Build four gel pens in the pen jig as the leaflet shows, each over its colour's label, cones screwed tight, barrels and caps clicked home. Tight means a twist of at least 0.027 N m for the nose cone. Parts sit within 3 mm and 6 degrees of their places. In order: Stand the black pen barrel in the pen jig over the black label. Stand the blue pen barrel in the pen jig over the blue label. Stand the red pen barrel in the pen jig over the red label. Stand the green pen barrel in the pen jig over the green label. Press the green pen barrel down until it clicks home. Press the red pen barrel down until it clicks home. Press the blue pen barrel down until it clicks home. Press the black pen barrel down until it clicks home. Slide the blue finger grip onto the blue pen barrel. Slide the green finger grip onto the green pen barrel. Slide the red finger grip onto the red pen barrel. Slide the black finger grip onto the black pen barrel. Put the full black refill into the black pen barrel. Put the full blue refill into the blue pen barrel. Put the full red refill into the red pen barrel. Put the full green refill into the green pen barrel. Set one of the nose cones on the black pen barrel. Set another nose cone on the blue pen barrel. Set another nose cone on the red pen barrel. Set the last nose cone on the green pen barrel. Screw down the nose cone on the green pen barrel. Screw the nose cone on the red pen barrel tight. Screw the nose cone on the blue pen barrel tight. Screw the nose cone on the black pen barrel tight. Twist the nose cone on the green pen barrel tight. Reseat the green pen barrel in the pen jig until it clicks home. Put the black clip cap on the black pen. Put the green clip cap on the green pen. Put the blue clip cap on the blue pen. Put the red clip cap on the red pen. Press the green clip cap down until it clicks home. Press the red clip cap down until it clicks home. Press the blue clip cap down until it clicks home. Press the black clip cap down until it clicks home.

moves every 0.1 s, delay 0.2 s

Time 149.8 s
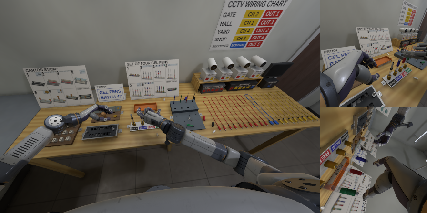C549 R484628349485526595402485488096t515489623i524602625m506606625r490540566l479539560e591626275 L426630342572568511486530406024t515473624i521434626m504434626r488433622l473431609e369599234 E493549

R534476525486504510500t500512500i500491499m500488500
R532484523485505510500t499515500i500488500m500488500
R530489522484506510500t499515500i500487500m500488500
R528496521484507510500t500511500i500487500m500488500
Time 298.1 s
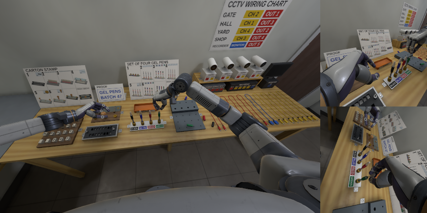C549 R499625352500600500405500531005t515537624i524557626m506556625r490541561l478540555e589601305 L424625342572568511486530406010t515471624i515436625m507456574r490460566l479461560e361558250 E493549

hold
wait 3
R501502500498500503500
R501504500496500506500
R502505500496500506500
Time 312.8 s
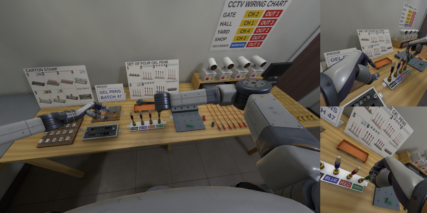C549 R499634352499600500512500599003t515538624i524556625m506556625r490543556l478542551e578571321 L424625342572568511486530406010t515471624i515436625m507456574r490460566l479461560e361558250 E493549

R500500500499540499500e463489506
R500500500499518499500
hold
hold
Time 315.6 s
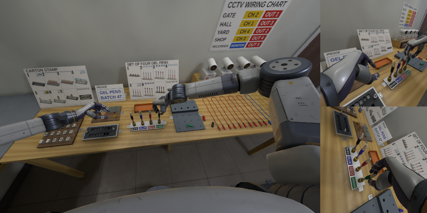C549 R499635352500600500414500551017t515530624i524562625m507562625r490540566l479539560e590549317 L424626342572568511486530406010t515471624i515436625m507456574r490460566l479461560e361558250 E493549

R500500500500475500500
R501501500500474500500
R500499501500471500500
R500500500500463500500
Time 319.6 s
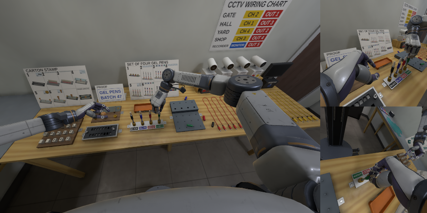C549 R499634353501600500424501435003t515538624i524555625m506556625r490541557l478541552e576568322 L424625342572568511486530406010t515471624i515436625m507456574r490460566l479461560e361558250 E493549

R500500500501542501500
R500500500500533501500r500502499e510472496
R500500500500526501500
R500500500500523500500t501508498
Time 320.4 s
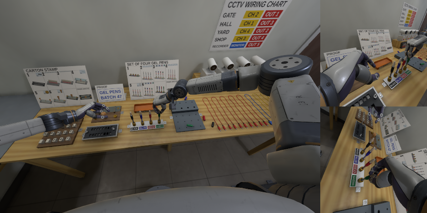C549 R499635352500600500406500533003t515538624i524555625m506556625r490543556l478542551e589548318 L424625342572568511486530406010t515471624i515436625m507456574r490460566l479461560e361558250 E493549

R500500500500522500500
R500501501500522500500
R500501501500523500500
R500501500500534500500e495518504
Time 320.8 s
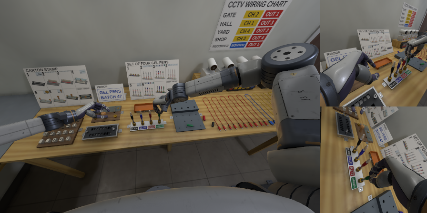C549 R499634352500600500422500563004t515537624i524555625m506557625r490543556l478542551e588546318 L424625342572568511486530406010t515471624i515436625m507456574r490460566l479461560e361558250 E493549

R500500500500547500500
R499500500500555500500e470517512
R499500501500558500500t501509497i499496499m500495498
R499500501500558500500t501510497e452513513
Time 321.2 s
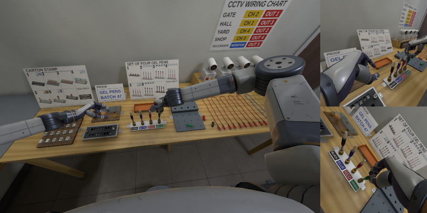C549 R499634352500600500464500593004t515538624i524556625m506556625r490543556l478542551e583554321 L424625342572568511486530406010t515471624i515436625m507456574r490460566l479461560e361558250 E493549

R499500500500558499500t502511496i499495498
R499500500500558499500e452516507
R499500500499555499500
R500500500499537499500
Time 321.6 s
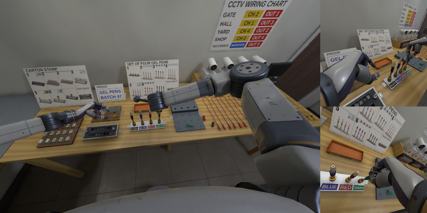C549 R498634352499600501544500590003t515538624i524555625m506556625r490543556l478542551e564561325 L424625342572568511486530406010t515471624i515436625m507456574r490460566l479461560e361558250 E493549

R500500500499516499500
Rt501509497i499497499
Rt501507498i499498499m500496498
hold
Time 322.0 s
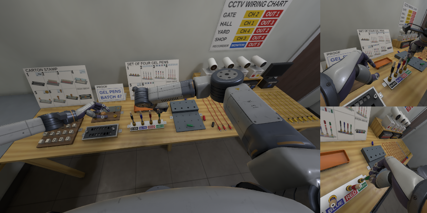C549 R498634352500600500577500563003t515537624i524555625m506556625r490543556l478542551e558564325 L424625342572568511486530406010t515471624i515436625m507456574r490460566l479461560e361558249 E493549

R500500500
Rt501505499i500498500m500498500
Rt500501500i500499500m500499500
Rt500498500i500502500m500502500
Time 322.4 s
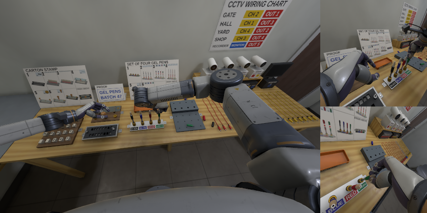C549 R498634352500600500577500563004t515537624i524555625m507556625r490543556l478542551e557564325 L424625342572568511486530406010t515471624i515436625m507456574r490460566l479461560e361558250 E493549

Rt500496500i500504500m500504500
Rt500495500i500506500m500506500r500499502l500499501
Ri500505500m500505500r500498504l501498503
Rr500497505l501497504
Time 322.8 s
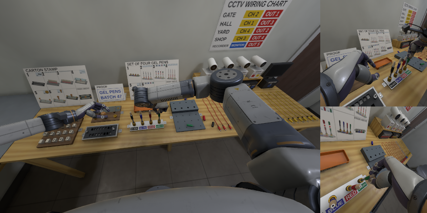C549 R498634352500600500577500563010t515534625i524558625m507559625r490543556l478542551e557564325 L424625342572568511486530406010t515471624i515436625m507456574r490460566l479461560e361558250 E493549

Rr500499506l501499505
R500500500500490500500
R500500500500469501500r500500504l500500503e521485500
R501500500500451501500
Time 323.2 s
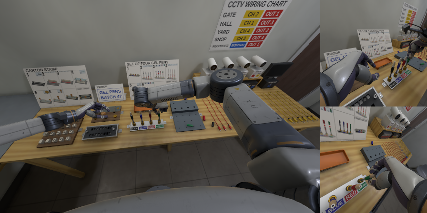C549 R498634352500600500577500563017t515531625i524562625m507563625r490540561l479539556e557564325 L424625342572568511486530406010t515471624i515436625m507456574r490460566l479461560e361558250 E493549

R502499499500444500500l500500502e543481496
R502499500500443500500r500500501
R501500500500443500500e546484489
R501501500500443501500
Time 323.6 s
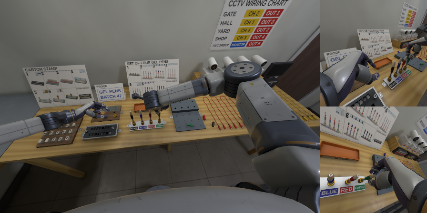C549 R498634352500600500521500598017t515531625i524562625m507563625r490540565l479539559e574556323 L424624342572568511486530406010t515471624i515436625m507456574r490460566l479461560e361557250 E493549

R500500500500442501500e535483487
R501500500500449501500
R500498501501463501500
R500499502500474501500
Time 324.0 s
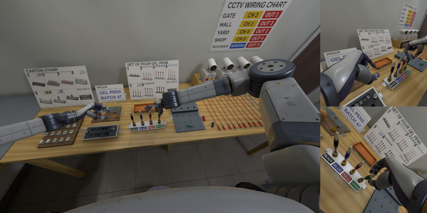C549 R499636352501600499453501588017t515531625i524562625m507563625r490540566l479539560e586553320 L424626342572568511486530406010t515471624i515436625m507456574r490460566l479461560e361558250 E493549

R499500501500479501500e491477500
R500500501500480501500
R500499500500481500500e484475501
R500499501500481500500e494494501
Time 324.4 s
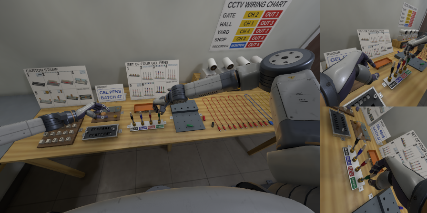C549 R499635352500600500417500556017t515531625i524562625m507563625r490540566l479539560e585541318 L424625342572568511486530406010t515471624i515436625m507456574r490460566l479461560e361558250 E493549

R500500502500481500500
R501501501500481500500e518535499
R501500500500481500500e519543498
R501500500500480500500
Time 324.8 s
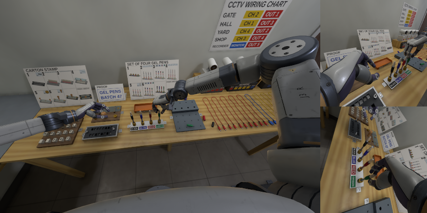C549 R499634352500600500407500536017t515531625i524562625m507563625r490540566l479539560e585541319 L424625342572568511486530406010t515471624i515436625m507456574r490460566l479461560e361558250 E493549

R500500500500480500500
R499500500500473500500
R500500500500463500500
R500501501500455500500
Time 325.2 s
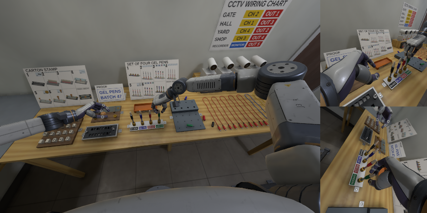C549 R499634352500600500400500506017t515531625i524562625m507563625r490540566l479539560e590558318 L424625342572568511486530406010t515471624i515436625m507456574r490460566l479461560e361558250 E493549

R500501501500449500500e461518513
R498501500500445500500
R498499500500442500500
R498500500501442499500e440502510
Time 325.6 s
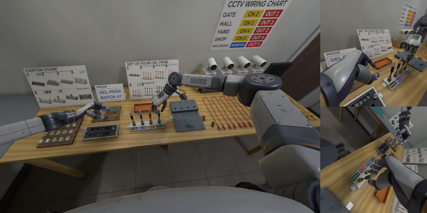C549 R499634352500600500417500444017t515531625i524562625m507563625r490540566l479539560e576567322 L424625342572568511486530406010t515471624i515436625m507456574r490460566l479461560e361558249 E493549

R499500501501442499500
R499500501501443498500e441494503
R500500500501443498500
R500499500501449498500
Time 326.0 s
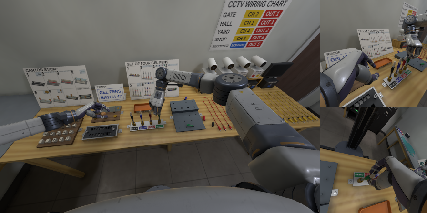C549 R498634352498600500474500404017t515531625i524562625m507563625r490540566l479539560e559568325 L424625342572568511486530406010t515471624i515436625m507456574r490460566l479461560e361558250 E493549

R500499501501469498500
hold
hold
hold
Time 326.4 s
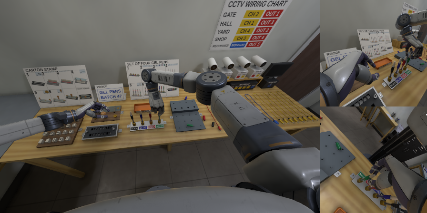C549 R498634352499600499538500407017t515531625i524562625m507563625r490540566l479539560e545566324 L424625342572568511486530406010t515471624i515436625m507456574r490460566l479461560e361558250 E493549

Rt500504499i500499500m500498500
R499500500500500500500t500506499i500496500m500495500
Rt500505500
Rt500504500i500496500m500495500
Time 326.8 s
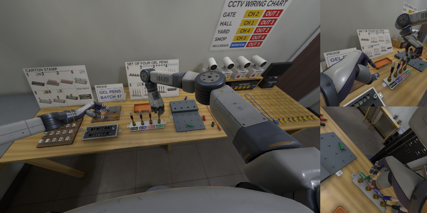C549 R498634353500600500539500408016t515531625i524562625m507563625r490540566l479539560e544566324 L424625342572568511486530406010t515471624i515436625m507456574r490460566l479461560e361558249 E493549

Rt500503500i500496500m500495500
Ri500496500m500495500
Rt500501500i499500500m500499500
Rt501506498i499499499m499498498r500500499l500500499
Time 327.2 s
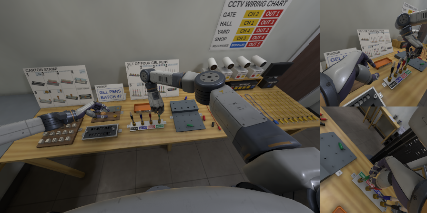C549 R498634353500600500539500408006t515536624i524557625m507556626r490540566l479539560e543566324 L424625342572568511486530406010t515471624i515436625m507456574r490460566l479461560e361558250 E493549

Rt501510496i499497498m499496497r500500497l501500497
Rt501512496i499495498m499495497
Rt501509497m500496498r500500497l501501497
R501500500500516500500t501506498i499496499m500497499r500500497e510499500
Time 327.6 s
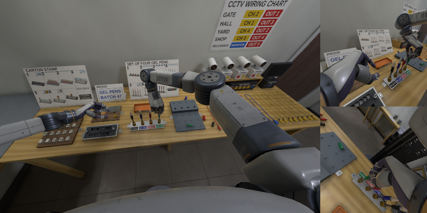C549 R498634353500600500539500408004t515538624i524557625m506556625r490540564l479539558e544566324 L424625342572568511486530406010t515471624i515436625m507456574r490460566l479461560e361558249 E493549

R501500500500538500500r500500497l500500498
R502500500500553500500r500500497l500500498e541504502
R502501500500557501500t501508498l500500498
R502500500500557501500t501509497i499495498m500496498r500501497l500501498e557501498
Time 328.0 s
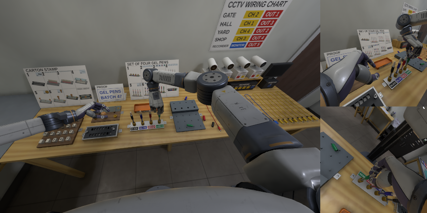C549 R498634353500600500516500401004t515538624i524557625m506556625r490540561l479540555e548567325 L424625342572568511486530406010t515471624i515436625m507456574r490460566l479461560e361558250 E493549

R501500500500557501500t501510497l500501498
R501500500500558501500e561494489
R501500500500558501500r499501499l500501499
R501500499500554501500l500501499
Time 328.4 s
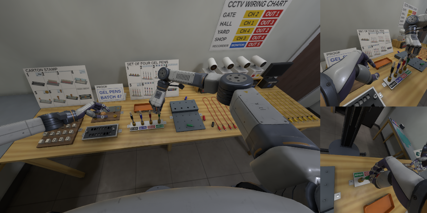C549 R499634353501600500441501419003t514538624i524557625m506555625r490541558l479541552e569567324 L424625342572568511486530406010t515471624i515436625m507456574r490460566l479461560e361558250 E493549

R500500499500550501500e536479488
R500500499500544501500r500501499e522468493
R500500500501535501500
R500500500501526501500
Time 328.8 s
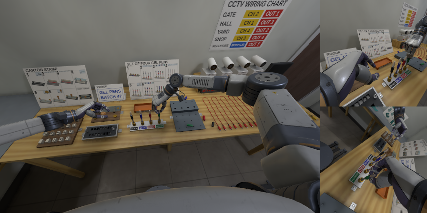C549 R499634352501600500402501482003t514538624i524557625m506555624r490542557l478542551e587562319 L424625342572568511486530406010t515471624i515436625m507456574r490460566l479461560e361558250 E493549

R500500500500522501500t501508497m500497499e495470500
R500500500500521500500t501506498i499497499m500498499r500501500
R500500500500521500500e487469501
R499500499499521500500e496489500
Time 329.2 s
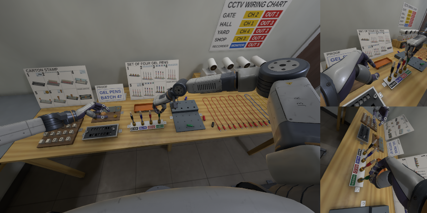C549 R499634352500600500404499528003t514538624i524557625m506555625r490543556l478542551e588546318 L424625342572568511486530406010t515471624i515436625m507456574r490460566l479461560e361558250 E493549

R500500499499523500500e507512499
R500500500500524500500e514527498
R500500500500525500500t501508498i500496499m500497499e513535498
R500500500500527500500t501509497i499495498e508535499
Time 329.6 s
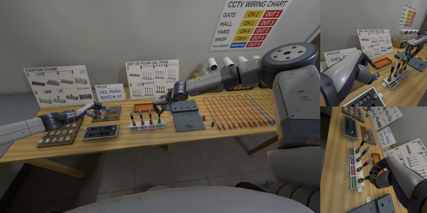C549 R499634352500600500417500555004t514538624i523557625m506556625r490543556l478542551e589547318 L424625342572568511486530406010t515471624i515436625m507456574r490460566l479461560e361558250 E493549

R499500500500537500500t501507498i499496499
R499500501500549500500t501508498i499495499m500496499
R499500500501556500500t501509497i499495498e465518513
R499500500500558500500
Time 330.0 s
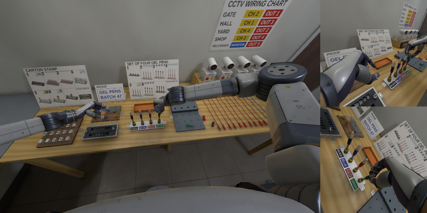C549 R499634352500600499442500581004t514538624i523557625m506556625r490543556l478542551e591557318 L424624342572568511486530406010t515471624i515436625m507456574r490460566l479461560e361558249 E493549

R498500500500558499500t502511496i499495498m500496498e452515513
R499501500500557499500e449510511
R499500500500557499500e449508508
R499500500499554499500e454503505
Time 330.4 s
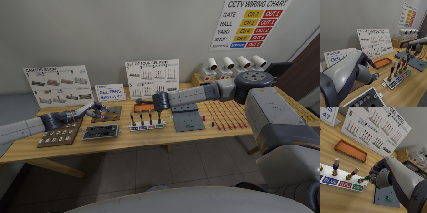C549 R499634352499600500518500598003t514537624i523556625m507555625r490543556l478542551e576565323 L424625342572568511486530406010t515471624i515436625m507456574r490460566l479461560e361558250 E493549

R499500500499536499500e468498503
hold
hold
Rt502509497i499496499m499496499
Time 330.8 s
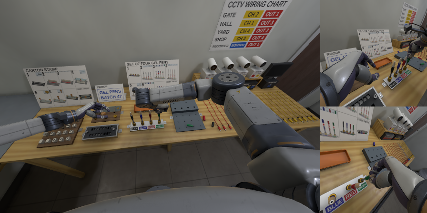C549 R498634352499600501576500565003t514538624i524556625m507555625r490543556l478542551e559567325 L424625342572568511486530406010t515471624i515436625m507456574r490460566l479461560e361558250 E493549

Rt502508498m499497499
Rt501504499i500498499m500499499
Rt500501500i500500499m501500500
Rt500498500i500502500m501502500
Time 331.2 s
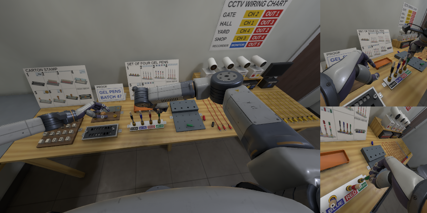C549 R498634352500600501577500563004t514537624i524556625m506555625r490543556l478542551e558566325 L424625342572568511486530406010t515471624i515436625m507456574r490460566l479461560e361558250 E493549

Rt500496500i500504500m500504500
Rt500496499i500504500m500505500
hold
Rt500498500m500503500r500498503l501498502
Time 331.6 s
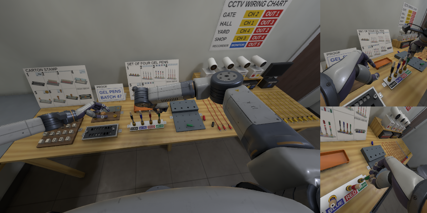C549 R498634352500600500577500563008t514535624i524559625m507558625r490543556l478542551e558566325 L424625342572568511486530406010t515471624i515436625m507456574r490460566l479461560e361558250 E493549

Ri500501500r500499503l500499503
R500500500500489500500t501499501r500498506l500498506
R500500500500467500500r500500504l500499504
R501500500500450500500r500500504e536480498
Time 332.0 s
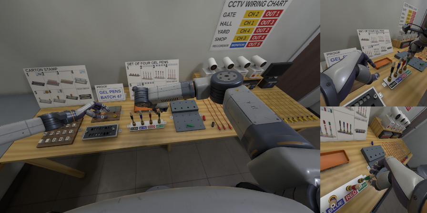C549 R498634352500600500577500564016t514531624i524562625m507562625r490542559l478541553e559566325 L424625342572568511486530406010t515471624i515436625m507456574r490460566l479461560e361558250 E493549

R502499500500443500500i500501501r500500502l501500502
R502499500500443500500r500500502
R501499500500443500500r500500502l500500502e548486489
R501500500500443501500e543485486
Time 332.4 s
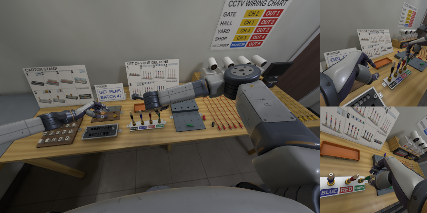C549 R498633352500600500519500598017t515531625i524563625m507562625r490541564l479539558e575558323 L424624342572568511486530406010t515471624i515436625m507456574r490460566l479461560e361557249 E493549

R501500500500442501500r500499501l500500501e537481486
R501500500500449501500
R500498501501463501500e509481495
R500499501500472501500e497476499
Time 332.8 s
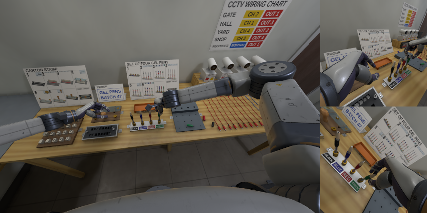C549 R499634352501600500443501582017t515531625i524563626m507562625r490541566l478539559e589552318 L424624342572568511486530406010t515471624i515436625m507456574r490460566l479461560e361558249 E493549

R500500500500476501500
R500500501500477501500
R500499502500478500500e492487501
R500499503500479500500
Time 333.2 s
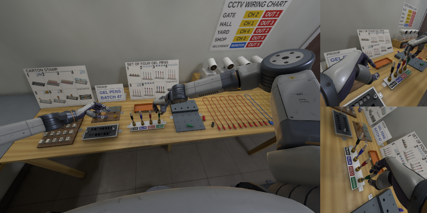C549 R499635352500600500415500553017t515531625i524563626m507562625r490540566l478539559e587543318 L424625342572568511486530406010t515471624i515436625m507456574r490460566l479461560e361558250 E493549

R500500501500479500500e513531499
R500500500500479500500
R501500500500479500500
R500500500500477500500
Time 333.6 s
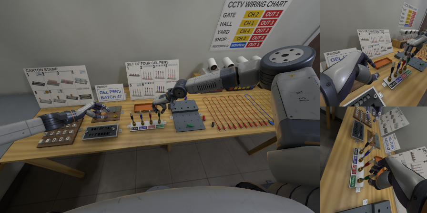C549 R499634352500600500404500529017t515531625i524563626m507562625r490540566l478539559e588547318 L424625342572568511486530406010t515471624i515436625m507456574r490460566l479461560e361558250 E493549

R500501500500469500500
R500500500500460500500
R499500500500452500500
R499500501500447500500e458516513
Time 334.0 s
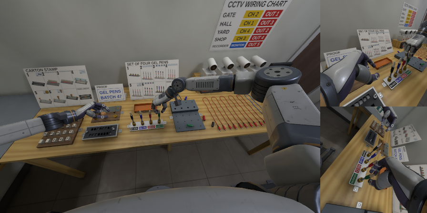C549 R499634353500600500400500495017t515531625i524563626m507562625r490540566l478539559e590560318 L424625342572568511486530406010t515471624i515436625m507456574r490460566l479461560e361558250 E493549

R498501501500444500500
R498500501500443499500e441503512
R499500500500442499500
R499499500501443499500e440496506
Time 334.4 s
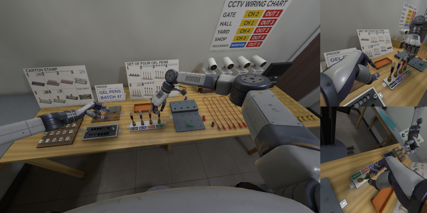C549 R499634353499600500435499424017t515531625i524563626m507562625r490540566l478539559e569568324 L424625342572568511486530406010t515471624i515436625m507456574r490460566l479461560e361558249 E493549

R499500500501442499500
R500500500501442498500
R500500501501457498500e467493498
R500500501501479498500
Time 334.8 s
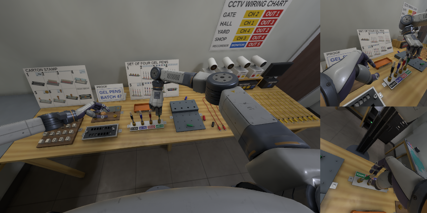C549 R498634352498600499510500401017t515531625i524563626m507562625r490540566l478539559e548567325 L424625342572568511486530406010t515471624i515436625m507456574r490460566l479461560e361558250 E493549

hold
R502500501501499499500
hold
hold
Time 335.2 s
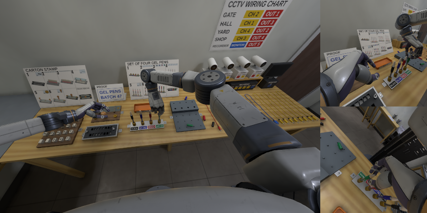C549 R498634352500600499538500408017t515531625i524563626m507562625r490540566l478539559e544565324 L424625342572568511486530406010t515471624i515436625m507456574r490460566l479461560e361558250 E493549

R499500500t500506500i500494500m500496501
hold
Rt500506500i500493500m499495500
Rt500505500i500493500m499494500
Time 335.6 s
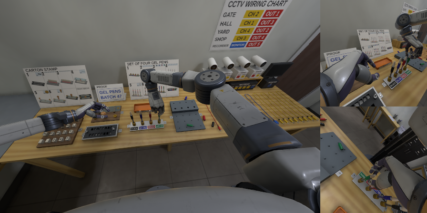C549 R498634353500600500538500408014t515532625i524562626m507561625r490540566l478539559e544565324 L424625342572568511486530406010t515471624i515436625m507456574r490460566l479461560e361558250 E493549

Rt500501499i500493499m500494499
Rt500505498i499497498m500498498
Rt501510497i498497498m500498498r500500498l501500498
Rt501514495i498496497m500496497r500500497
